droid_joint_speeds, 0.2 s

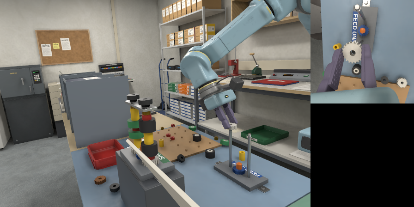R joints -1 43 -31 90 14 95 0, 570 -83 150, -14 47 -87, 96 28 0, 30. Torso joints 535. Camera 981 324 344, -42 -88 -22, -89 45 -8

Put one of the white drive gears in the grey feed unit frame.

[0.00, 0.05, 0.01, 0.03, 0.07, -0.08, -0.01, 0.99, 0.000]
